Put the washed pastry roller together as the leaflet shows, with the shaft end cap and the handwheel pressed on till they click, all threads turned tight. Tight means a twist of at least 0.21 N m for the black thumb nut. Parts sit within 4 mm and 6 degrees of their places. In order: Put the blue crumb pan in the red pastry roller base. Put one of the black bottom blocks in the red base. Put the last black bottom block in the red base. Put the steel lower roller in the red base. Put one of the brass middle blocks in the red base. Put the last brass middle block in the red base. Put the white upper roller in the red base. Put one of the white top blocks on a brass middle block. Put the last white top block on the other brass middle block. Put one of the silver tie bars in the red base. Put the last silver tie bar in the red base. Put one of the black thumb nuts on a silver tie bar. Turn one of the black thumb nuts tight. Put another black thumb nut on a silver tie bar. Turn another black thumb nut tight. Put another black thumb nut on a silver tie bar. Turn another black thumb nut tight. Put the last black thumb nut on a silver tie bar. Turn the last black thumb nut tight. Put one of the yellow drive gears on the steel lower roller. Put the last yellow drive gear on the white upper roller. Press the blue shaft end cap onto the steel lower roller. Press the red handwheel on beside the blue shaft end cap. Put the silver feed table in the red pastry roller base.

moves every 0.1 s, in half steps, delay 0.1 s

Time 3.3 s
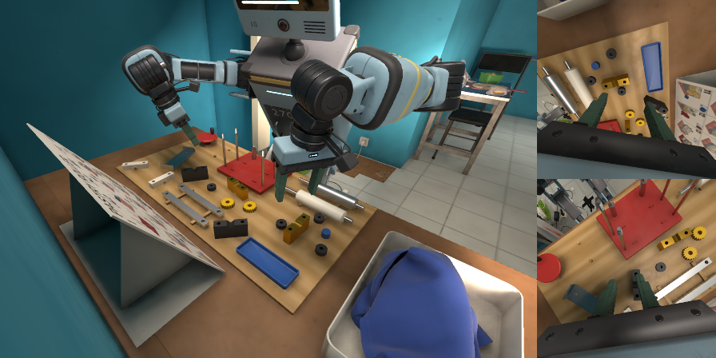C534 R445592420541590514536498407034e407551486 L514585344491599513411498454064e584538378

R467554466507520490500 L445590450508448501500
R483536479502512494500e504512491 L455578459506458502500
R491520490501506498500e502506494 L467562470504470502500
R498506495e502502496 L482540481502482501500
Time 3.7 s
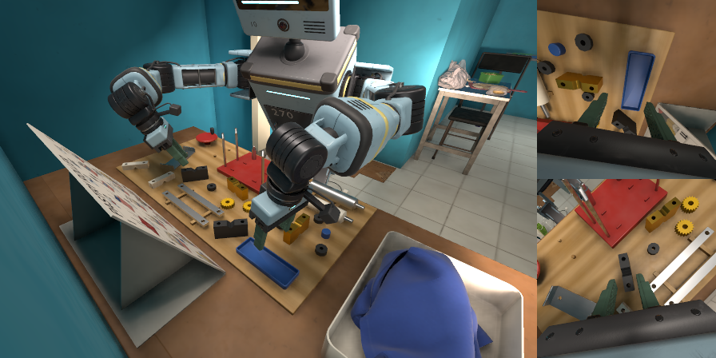C534 R440601414548587513527500404034e408555484 L504603335486598514430500428064e570548378

R501502498500500500500 L491524490499490502500
L495508496
hold
hold
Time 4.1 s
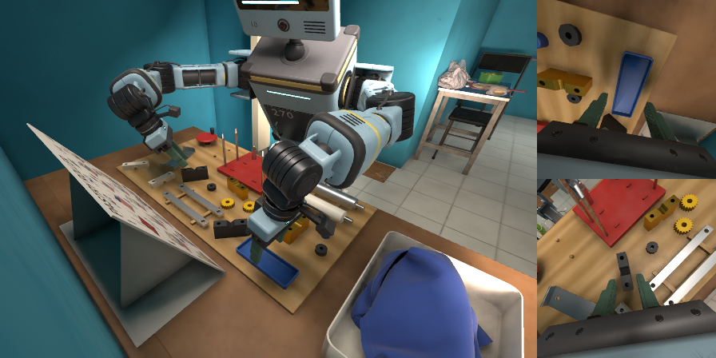C534 R440601414548587513526500404034e408556483 L503606334484598513434500425064e569550378

L500500500
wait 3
L500508500
L501516498
L499528497
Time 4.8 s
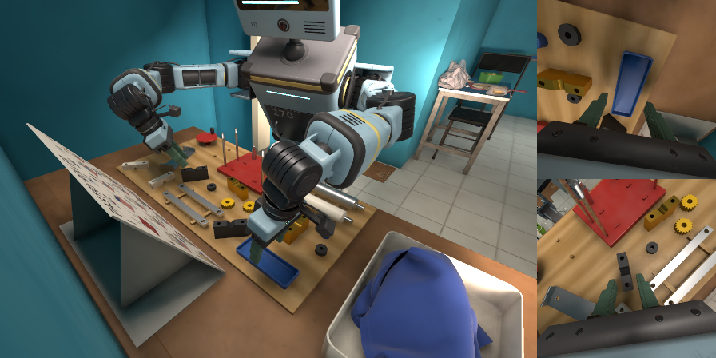C534 R440601414548587513527500404034e408555483 L503607334484598513433499425064e569551378

L498536499499502497500
L500534500
L500526500500500500500
L501518498
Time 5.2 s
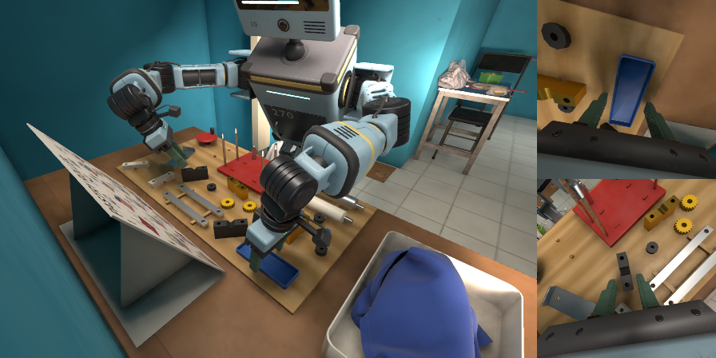C534 R440601414548587513527500404034e408555483 L503614333486598513433500426064e568555378

L501510498
hold
hold
hold
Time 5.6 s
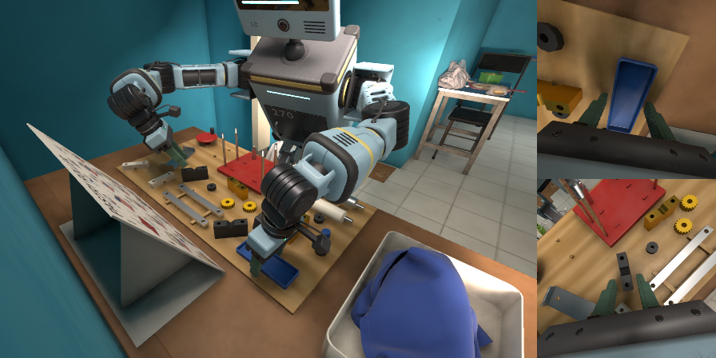C534 R440601414548587513527500404034e408555483 L503616333485598513433500426064e568555378

L500500500500500500479
hold
hold
hold
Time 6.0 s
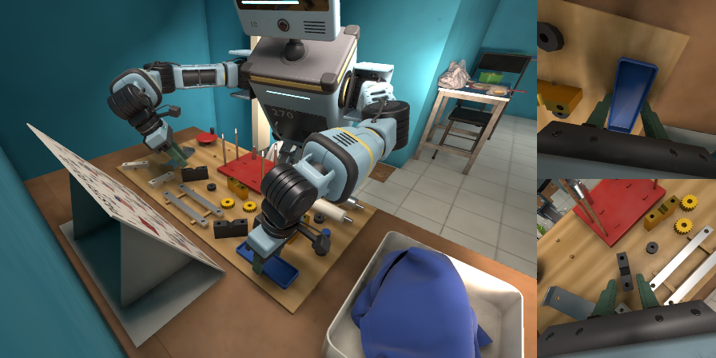C534 R440601414548587513527500404034e408555483 L503616333485598513433500426049e568555378

L500498500
L500492500
L500480500
L499456502e501470503
L498436504
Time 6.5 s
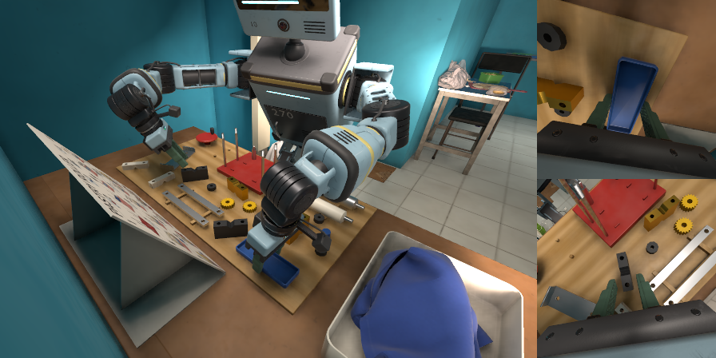C534 R440601414548587513527500404034e408556483 L503614333485598513433500426049e568554378

L497422516
L496418535
L492424560
L486438583
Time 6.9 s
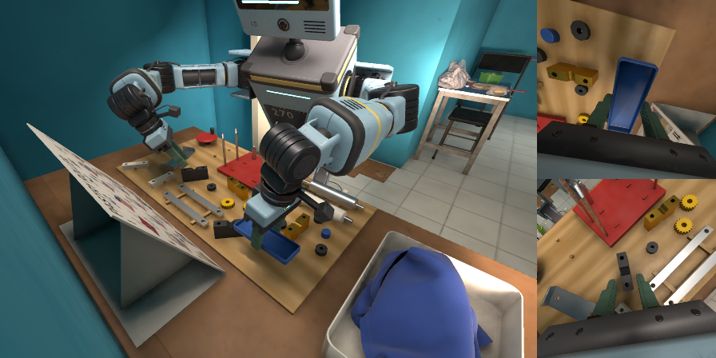C534 R440601414548587513527500404034e408555483 L502598337485598513433499426049e571545378

L483448599
L483456610
L482460617e521456511
L480460616
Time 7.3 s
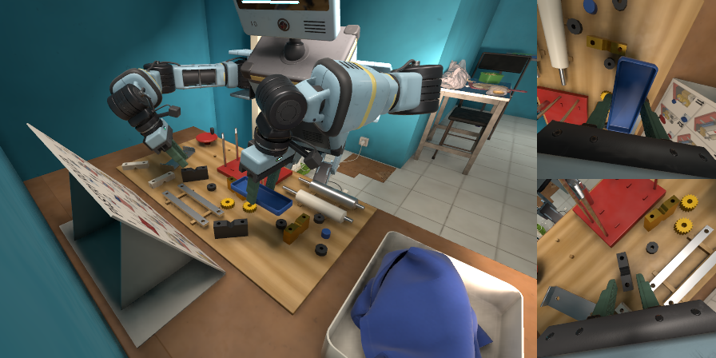C534 R440601414548587513527500404034e408555483 L499585361485598512433499426049e580533380

L480460616
L480460616
L481460614
L481460614e480480511
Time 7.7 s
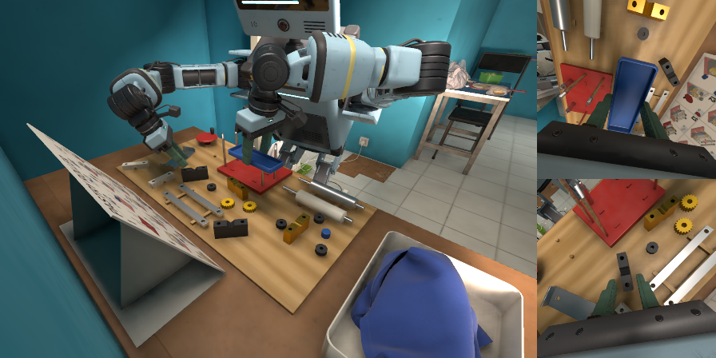C534 R440601414548587513527500404034e408555483 L495577384485598512433499426049e580527382

L482464612e473490508
L482472608e468494508
L485494589e469500506
L489522570e474502504
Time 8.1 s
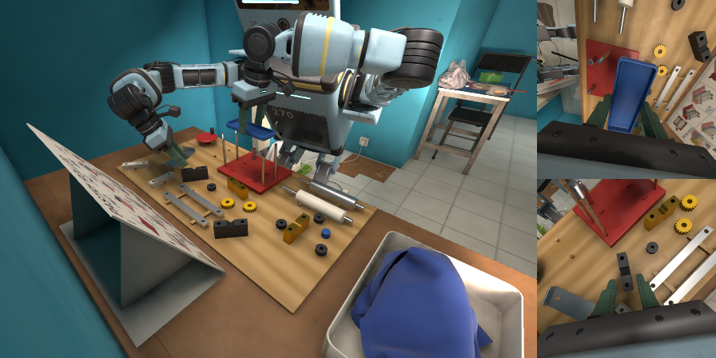C534 R440601414548587513527500404034e408556483 L490569411485598512433499426049e572523385

L493560545e481512498
L496588524
L499606508
L499610502
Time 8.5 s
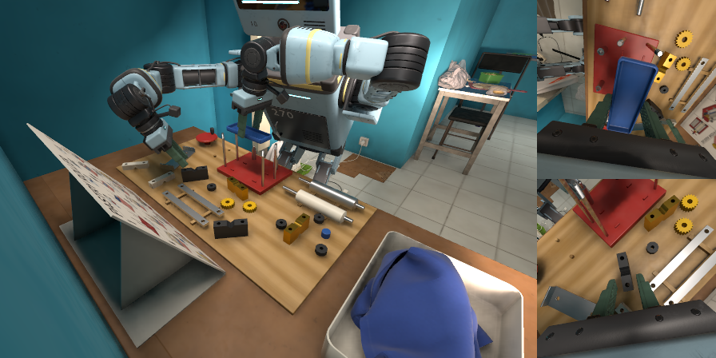C534 R440601414548587513527500404034e408555483 L489584419485598513433500426049e568529383

L500596500
L502574501
L500546500e495518496
L500526500e496504500
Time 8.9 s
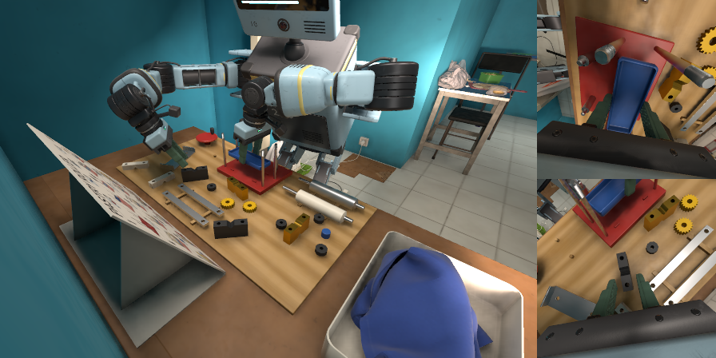C534 R440601414548587513527500404034e408555483 L489603419485598513433500426049e567537381

L500510500500498500500
hold
hold
hold
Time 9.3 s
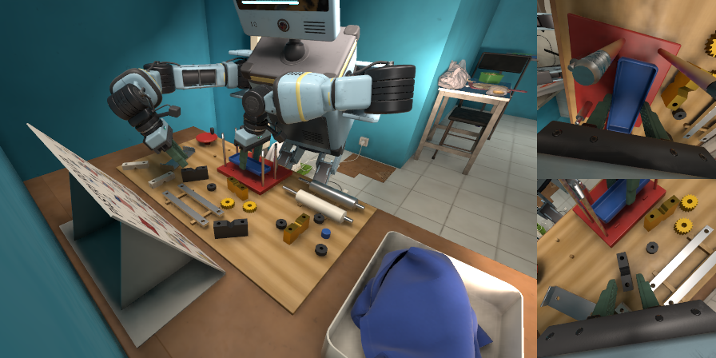C534 R440601414548587513527500404034e408556483 L489606419485598513434500425049e566537381

hold
L500504500
L501510498
L501516498499502502500
L501520498
L500520500
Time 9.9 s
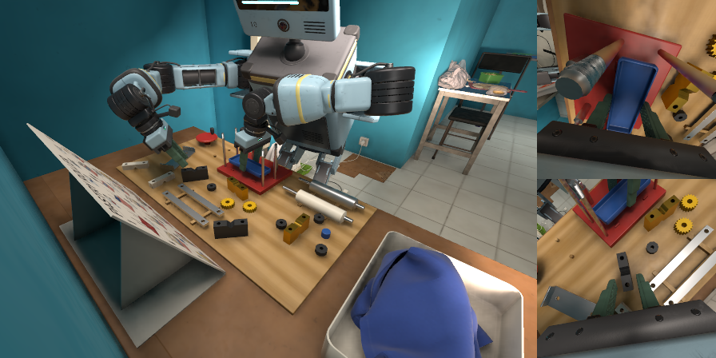C534 R440601414548587513527500404034e408556483 L489608419484598513433499426049e566538381

L500516500
L500512500
L500508500
hold
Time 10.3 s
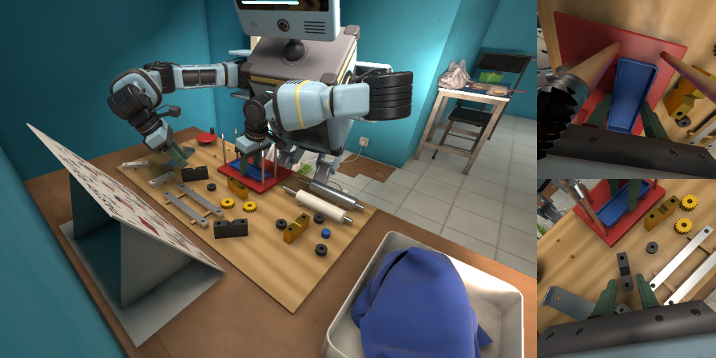C534 R440601414548587513527500404034e408556483 L489612419484598513433499426049e566541380

hold
L500502500500500500513
hold
hold
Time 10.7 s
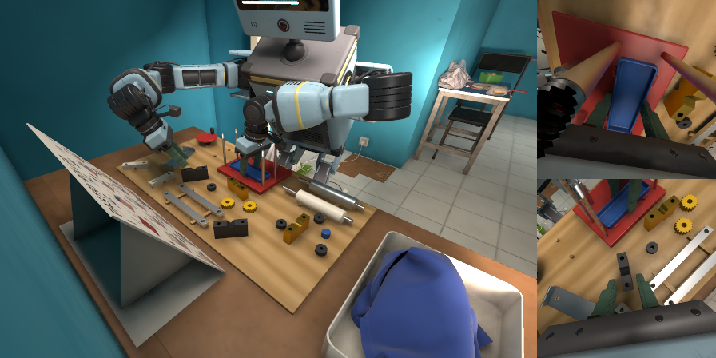C534 R440601414548587513527500404034e408556483 L489612419484598513433499426058e566541380

hold
R500502500 L500498500
R499508502 L500492500
R498518504 L500482500
R498530504 L500470500
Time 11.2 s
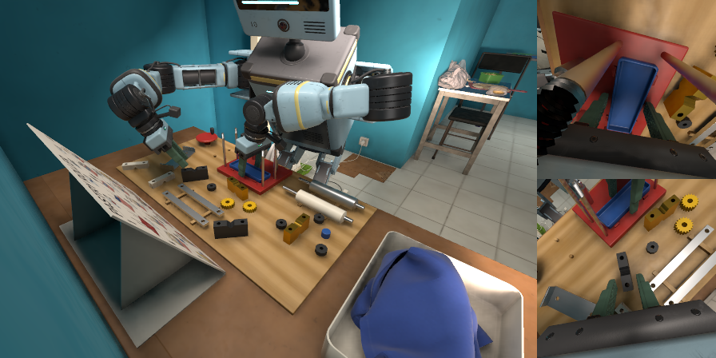C534 R440602414548587513527500404034e407557484 L489611419484598513433499426062e566540380

R498540504 L500462500
R498540504 L498468499
R499532502 L498478499
R498522499 L500490500
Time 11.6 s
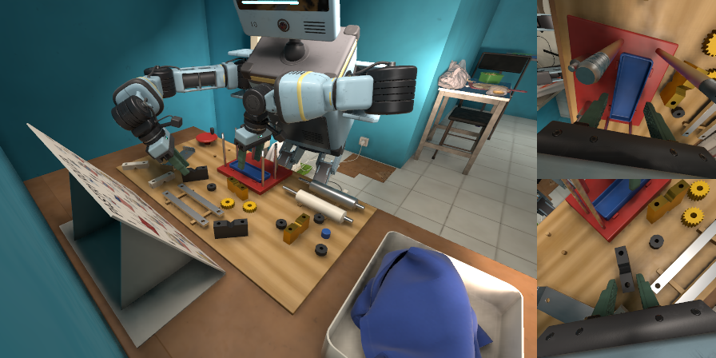C534 R440610415548587513527500404034e407561484 L489604419484598513433499426062e567537381

R499510497
R500504500
hold
hold
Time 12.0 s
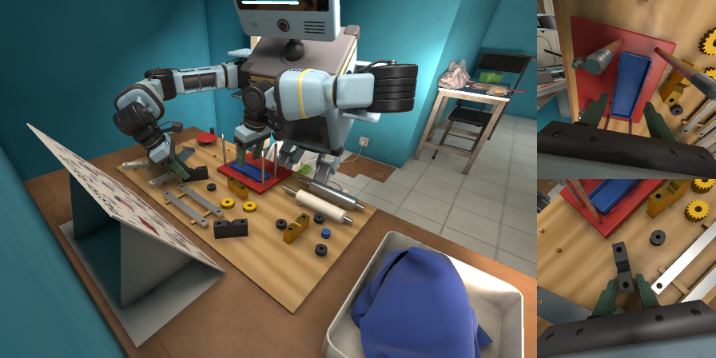C534 R440612415548587513527500404034e407561484 L489603419484598513433499426062e567537381

hold
R500500500500500500478
hold
hold
hold
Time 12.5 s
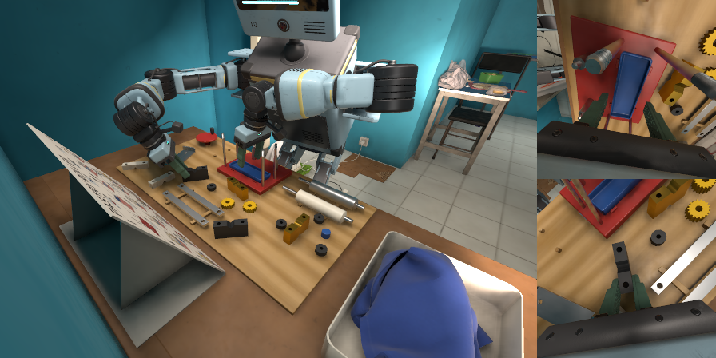C534 R440613415548587513527500404020e407561484 L489603419484598513433499426062e567537381

R500496500 L500492500500498500500
R500488500 L501482498500496500500
R500470500500496500500 L501462498499490497500
R500448500500492500500 L500438500500482496500e503456514
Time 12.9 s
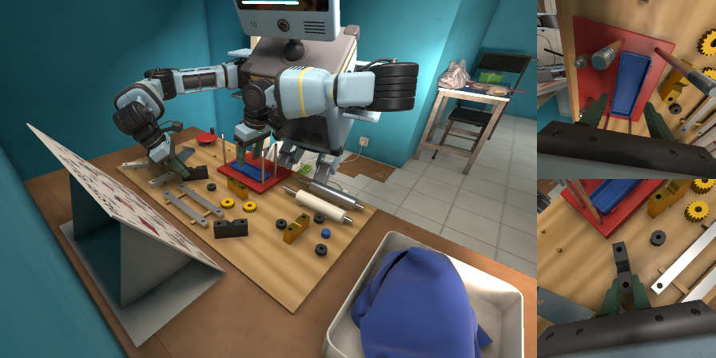C534 R440611415548587513527500404020e407560484 L489600419484598512435499424062e567534382

R500424500500488500500 L503416497500474496500
R501404503501484498500 L509400495498466495500
R505396504503478499500e518448479 L523406488499464493500e524466510
R510396507502474501500e520444478 L543426477499464493500e537492496
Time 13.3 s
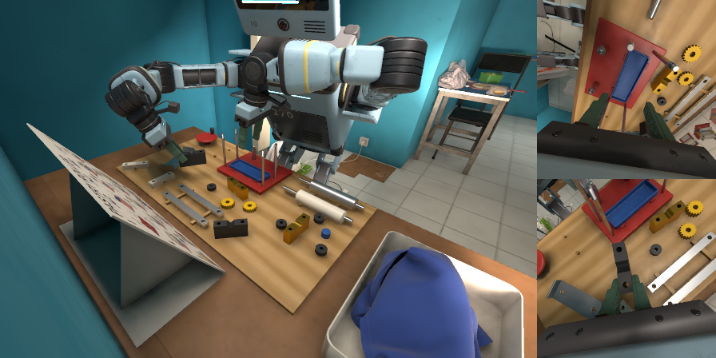C534 R440593416547587519537500407020e410551481 L491581418485599508453500412062e571524385

R527408514500474500500e518454484 L568454464500462491500e561508485
R546422524500474500500e516452494 L590480454500462491500e582518481
R565440535502472501500e514450497 L604496447499464493500e598532481
R582454542502472501500e512462498 L612502444499464493500e606528492
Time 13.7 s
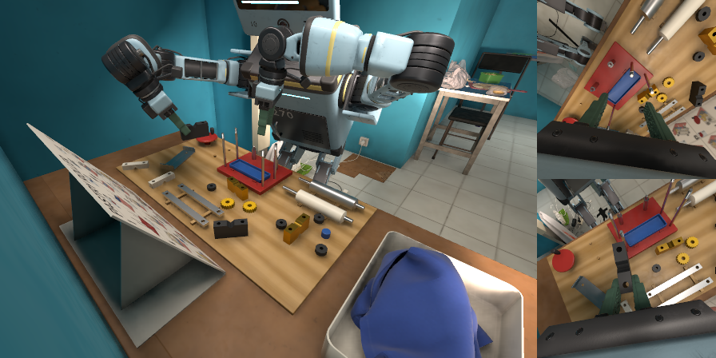C534 R447574420541587528555500417020e413539479 L507572410489599504480502402062e588527381

R586474544501474498500e509480495 L613506445500462491500e612520503
R576492540501476498500 L613506445500462491500e613522512
R559510530501480498500 L612506444499464493500e611526520
R540524519501484498500 L612506442499464493500e608530527
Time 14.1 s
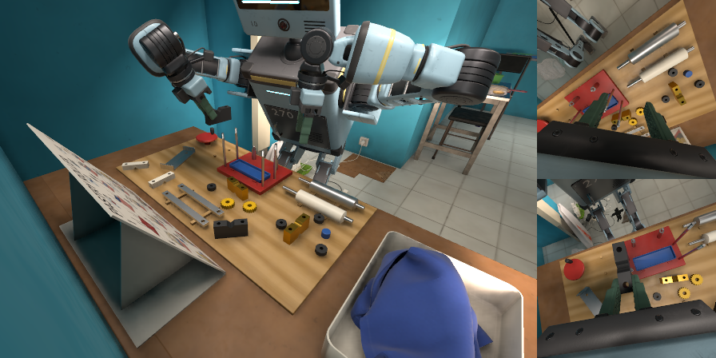C534 R465569429535587535571501429020e415537478 L532573398493600501509502400062e614533384

R521526511501490498500 L611506446500464491500e598532532
R507522503500496500500 L607508449500464491500e587532536
R500514500500498500500 L594510454499468493500
L572514464499476493500
